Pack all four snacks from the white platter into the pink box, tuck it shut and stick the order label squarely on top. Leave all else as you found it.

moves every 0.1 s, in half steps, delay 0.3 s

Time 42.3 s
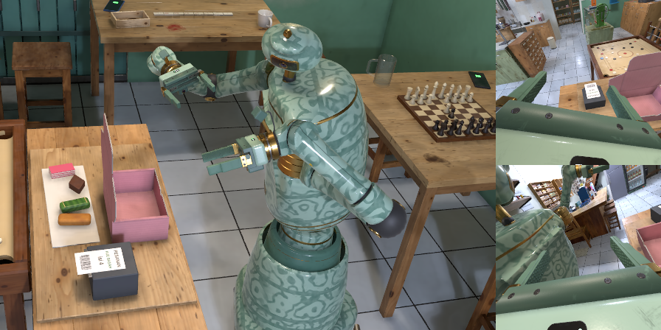C535 R491744680555506417419527448110e502782768 L501714553407528477488537592110e610739550

hold
R493504511505506503500 L489498514503508497500
R483510529512518509500 L467498536507520489500
R474514541517526514500 L451496553509530486500
R474516545519528515500 L450494559512532484500
R474514545519528515500 L452492559512532484500
R473516547519528515500 L454490559510532484500
R471516547519526515500 L456488560510532484500
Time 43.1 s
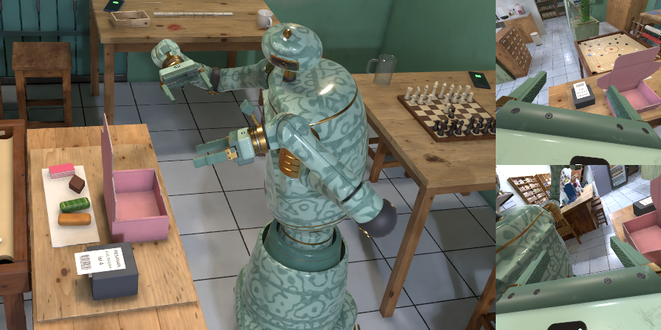C535 R487746686543518411411525462110e504779775 L494714560407536493506533594110e603736545

R471516547520526513500 L456488560512532484500
R473514547522528513500 L458484560511532486500
R473514549521528515500 L460480559511530486500e321542487
R473512549519528515500 L462478559512530484500e312544506
R471514549519528515500 L462476561512532484500
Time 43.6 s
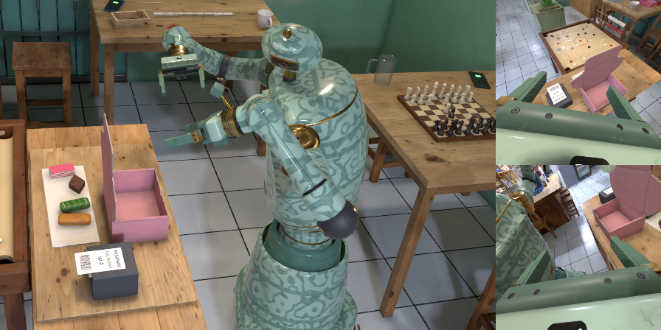C535 R480750698517537409402518489110e512772788 L482711576416549523537520591110e578732536

R472514551519526515500 L466470562510532484500
R474512552519526515500 L470466561509532486500
R479508538514520511500 L478474544507524489500
R490504518507510506500 L489488520
hold
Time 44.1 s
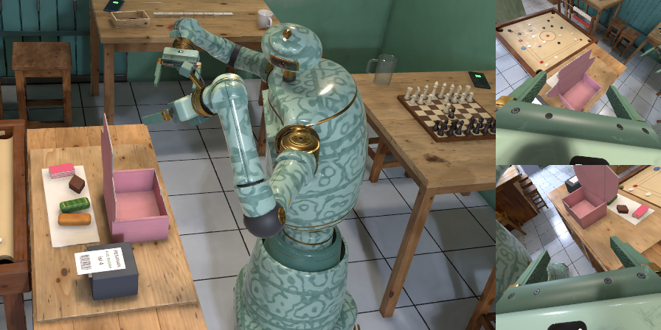C535 R472754711489554416401504516110e522764798 L473705591434556550563504578110e537738538

hold
L502498500
hold
hold
hold
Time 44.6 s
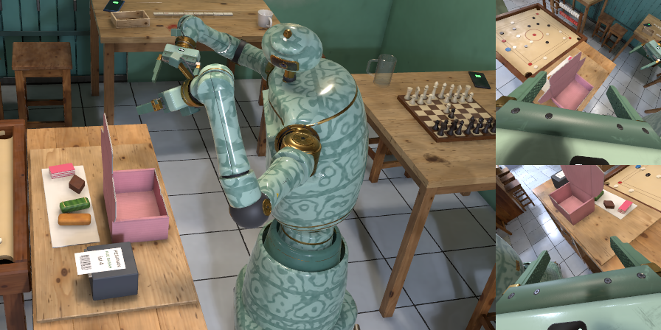C535 R470755715481557420403500523110e525761801 L471703595441557556569500573110e529735542

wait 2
B502501502
B505503504
L500500498 B508505507
B511506510
B514508513
B517510515
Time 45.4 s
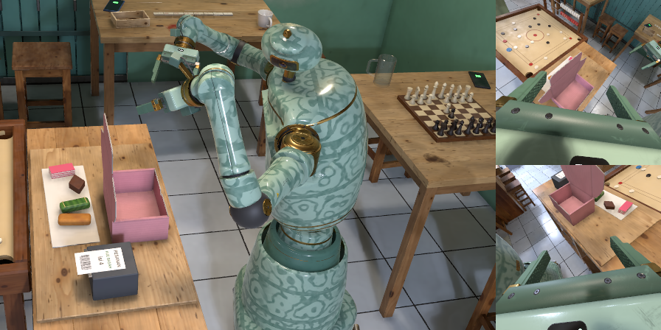C535 R469755714482557420403500522110e524761800 L470702594440557556568500573110e529735541

B520511517
B522512519
B523514520
B524515521
B525515523
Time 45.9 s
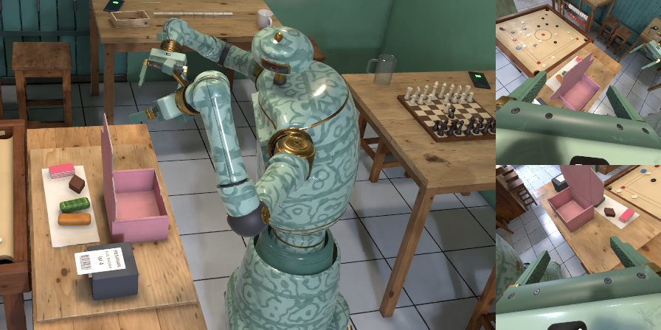C535 R460755703485557419402500518110e510761792 L467703583437557553565500576110e527735534

B526515523
B526515523
B526515522
B525514521
L502498500 B523513520
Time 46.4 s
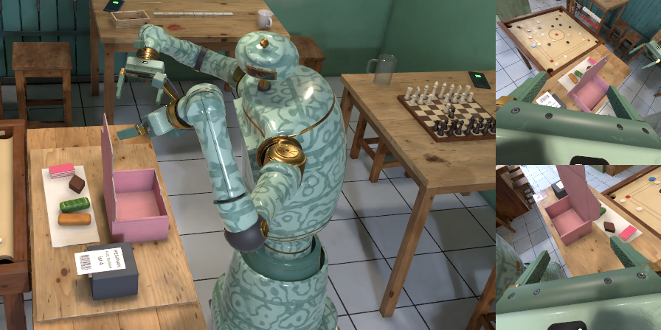C535 R446755684492557418400500510110e489761777 L462702566433557548559500581110e526735521

B521512519
B519511517
B517510515
B514508512
B511506509
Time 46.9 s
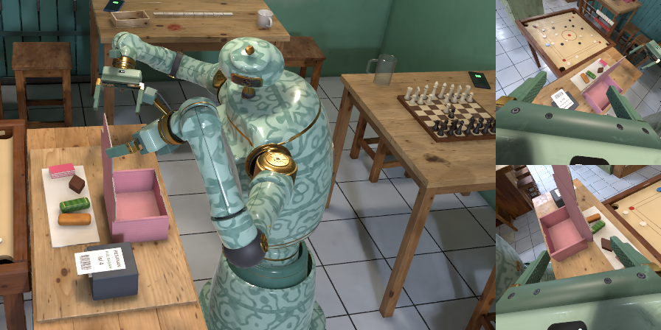C535 R434755667498557418400500503110e469761761 L458702550430557543553500585110e526735509

B508504507
B504503504
hold
hold
hold
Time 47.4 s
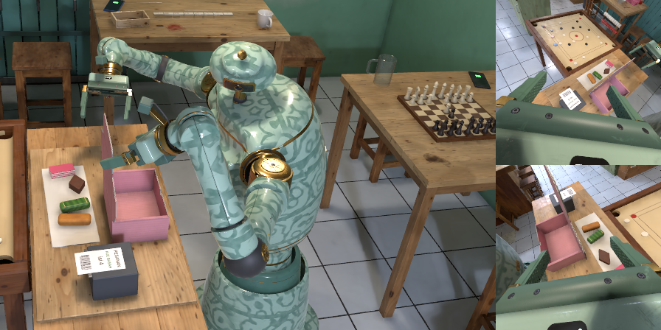C535 R427755655501557418400500498110e459761752 L457702539428557540549500587110e526735502

hold
hold
hold
hold
hold
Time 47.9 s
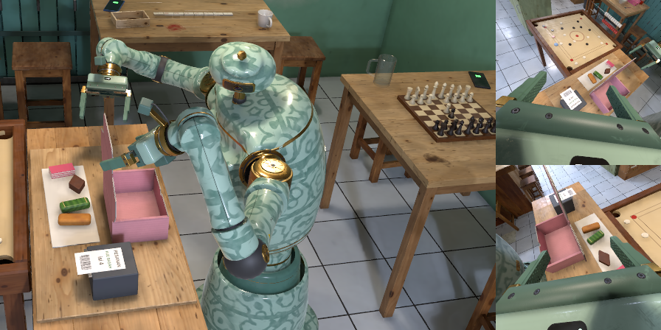C535 R427755654502557418400500498110e459761751 L457702538428557540549500587110e526735502

R493518513509490504460 L494538519500510500460
R484540525518478510460 L488578536500522500460
R477552528524472511461 L484598546500530500460
R476550523524472511500 L488596546500534500478
R475548519524474513500 L490596547502536500500
R473550512524474513500 L488596546502536498500e499558506
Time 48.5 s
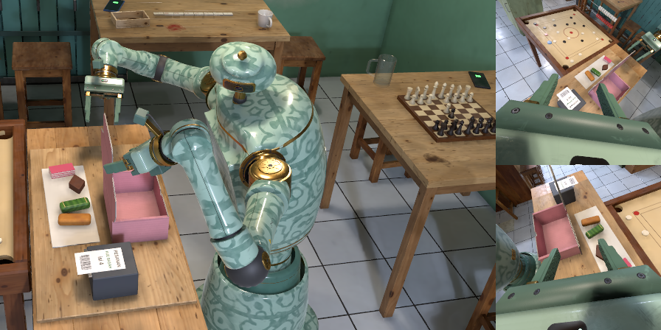C535 R425761657507564423401496488056e458760751 L455713543432557546557500582065e527740501

R469548501524474513500 L488596544500534498500e492556508
R467546493524474513500 L488596544500534500500
R471544483524474513500 L490596545500534500500
R474542478524474513500 L490594545500534500500
R477540472526474514500 L488596544500534500500
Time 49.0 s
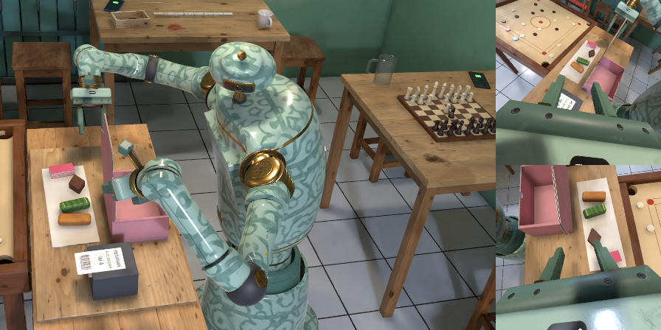C535 R417774660516579441408491463053e452758745 L451738555450557565579500561049e529755502

R480538469524474513500 L489594543500534500500
R485536466524474513500 L490596543500534498500
R489536465524474513500 L491588539500528498500
R491538465524474513500 L494556525500518500500
R490540469524474513500
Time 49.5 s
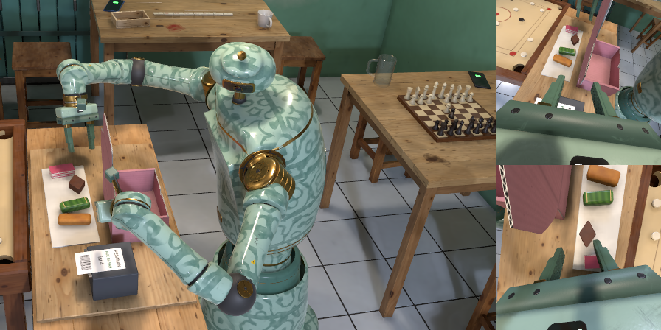C535 R411785653518591463421491440053e441755732 L448763566472557577594500534049e524767506

R491544475522474513500
R493544484520476513500
R497530493512484509500
R500510498505494503500
hold
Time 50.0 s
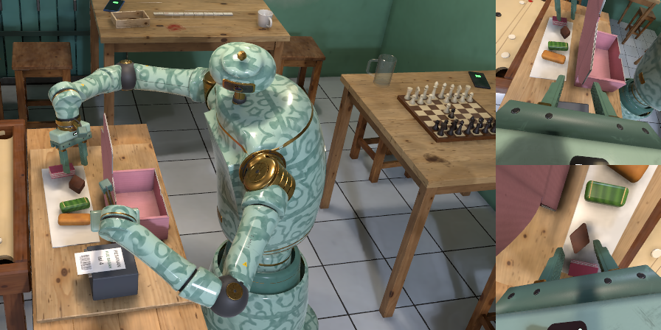C535 R408794646514598485436497423053e434752717 L447773571481557580597500523049e520772509

hold
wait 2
R504514499500502500500 L502500500
R507528495500504500500
R507534495500504500500
R505530497
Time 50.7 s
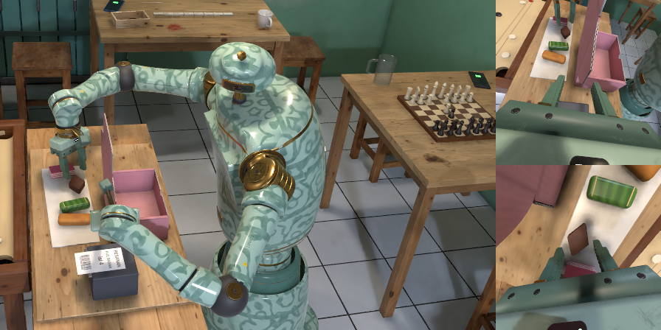C535 R408798645512599492442500419053e433751714 L447773571481557580597500523049e520772509

R507530497
R505526497
R504516499
hold
hold
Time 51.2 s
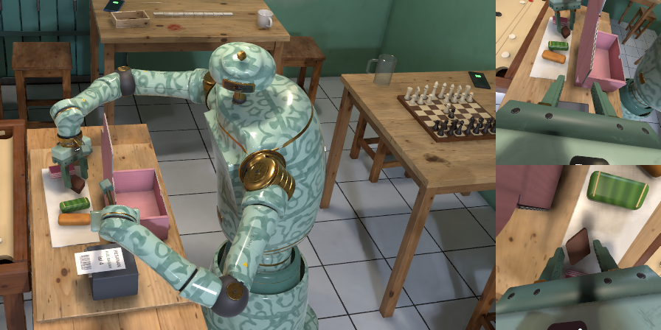C535 R409806644511599492440500420053e434756714 L447773571481557580597500523049e521772509

R500498500
R500498500500500500497
hold
R502498500500500500497
hold
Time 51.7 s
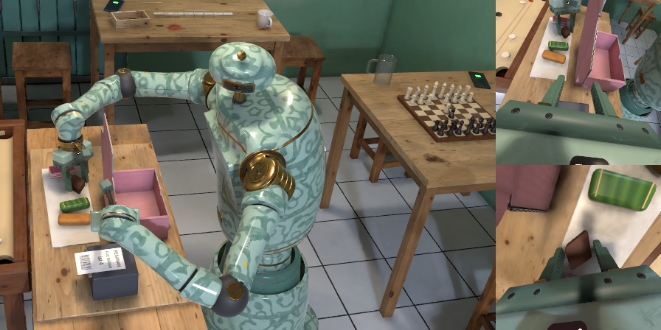C535 R409809644511599492440500420053e434757713 L447773571481557580597500523049e521772509

R500500500500500502497
hold
R502498502500500500497
R502498500
R500498500500500500497
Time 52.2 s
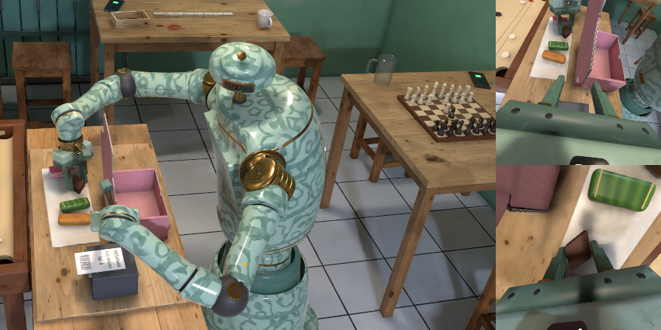C535 R409809643511599491440500420044e434757713 L447773571481557580597500523049e521772509

hold
hold
hold
hold
hold
R502500500500500500497
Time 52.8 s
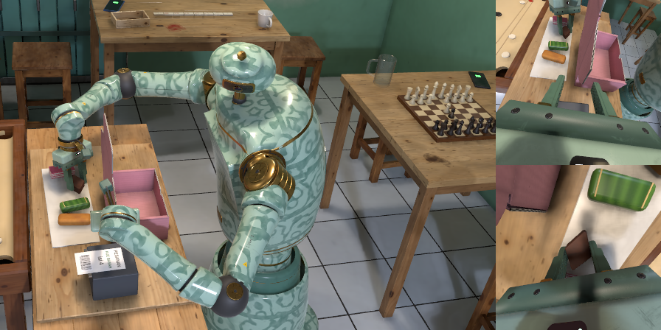C535 R409808644511599492440500420039e434757713 L447773571481557580597500523049e521772509

R502500500500500500496
R502500500500500500509
R502500500500500500497
R502500500500500500496
R502498500500500500509
R500498500500500500497
R500498500500500500496
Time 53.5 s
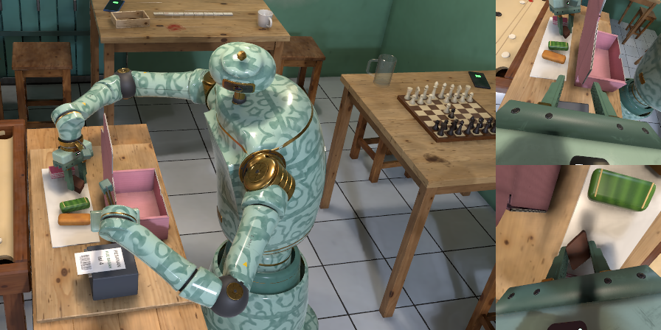C535 R409809644511599491440500420036e434757714 L447773571481557580597500523049e521772509

R500498500500500500509
hold
hold
hold
R502498500
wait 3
R496456509
R489416520500502500500e497458514
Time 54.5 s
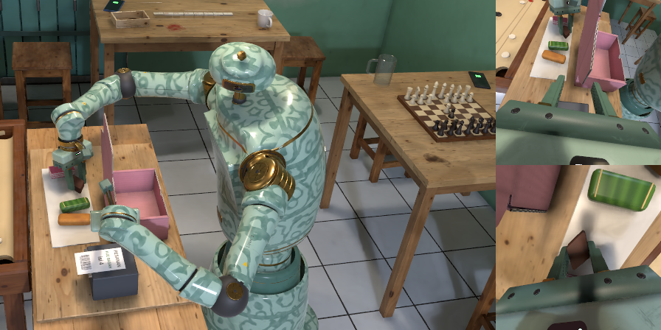C535 R409808643511599492440500420035e434757713 L447773571481557580597500523049e521772509

R491406541498510502500
R503426562497518503500
R531446572497522505500
R560460573497522503500
R579470569497520503500
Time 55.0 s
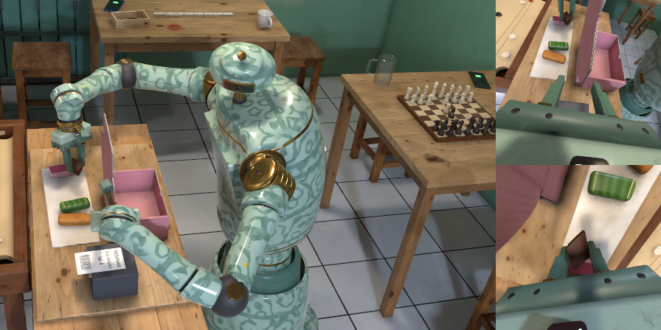C535 R408794649510599490436498423035e434751717 L447773570481557580597500523049e521772509

R587476562497520503500
R594478546497522503500
R598482522498522502500
R589486477498522502500
R575492437497522503500e464520449
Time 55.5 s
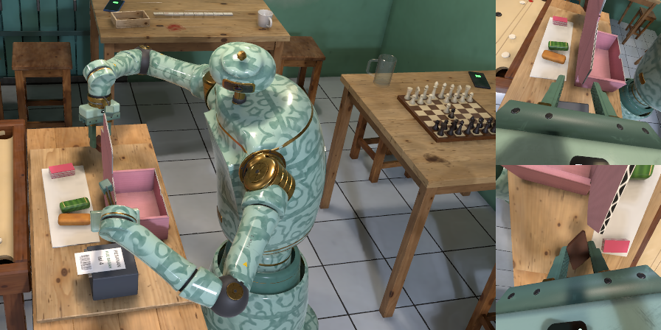C535 R422785666502599486424493435035e445748739 L447773571481557580597500523049e521772509

R557498410497522503500
R543502399495522505500
R530504394495522505500
R524504391495522505500
R518504389495520505500
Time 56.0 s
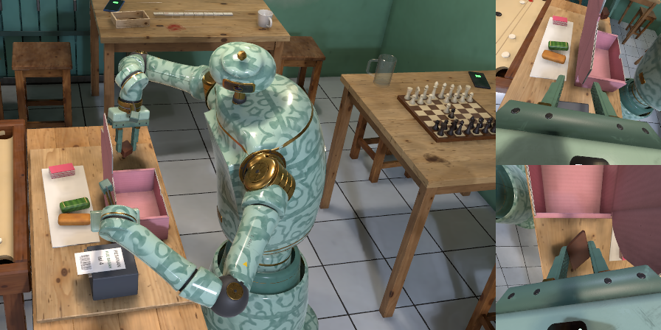C535 R443782655495599484412488454035e442751735 L447773571481557580597500523049e521772509

R515504397495520505500
R508502434
R504500474497504503500
hold
hold
